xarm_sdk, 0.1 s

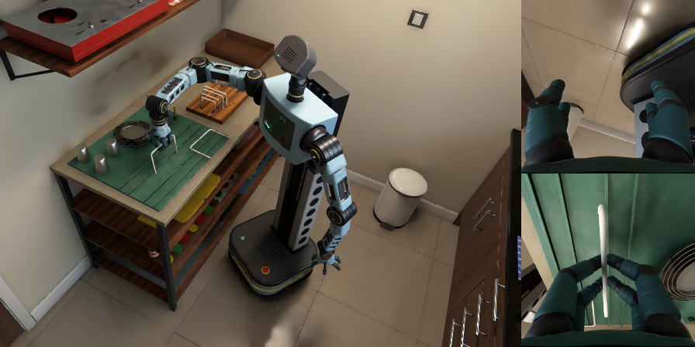R 483 -318 947, -1 0 -100, 48 -88 0, 0, tips 18 -6 130, 19 3 129, -19 4 130, -19 -6 130. L -63 328 450, -31 -5 -95, 70 -68 -19, 112, tips 19 66 131, 19 -66 131, -19 -66 131, -19 66 131. Base. Camera 907 923 2128, -44 -54 -72, -83 54 10
right.set_servo_cartesian([482.8, -317.7, 947.2, -180.0, 0.3, 28.6])
right.set_gripper_position(0)
right.move_thumb(18.5, -6.2, 129.6)
right.move_index(18.6, 3.4, 129.2)
right.move_middle(-18.6, 4.5, 129.9)
right.move_ring(-18.6, -5.8, 130.4)
left.set_servo_cartesian([-63.3, 327.9, 450.1, -168.4, 14.6, 48.8])
left.set_gripper_position(850)
left.move_thumb(18.6, 66.1, 131.0)
left.move_index(18.6, -66.1, 131.0)
left.move_middle(-18.6, -66.1, 131.0)
left.move_ring(-18.6, 66.1, 131.0)
base.move(0.0, 0.0, 0.0)

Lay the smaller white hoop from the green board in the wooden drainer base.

right.set_servo_cartesian([491.9, -334.2, 938.9, -180.1, 0.2, 28.6])
right.move_thumb(18.5, 2.9, 125.2)
right.move_index(18.6, -10.1, 121.9)
right.move_middle(-18.6, -10.3, 121.7)
right.move_ring(-18.6, 10.0, 122.1)
left.set_servo_cartesian([-63.4, 327.8, 450.1, -168.5, 14.5, 48.8])
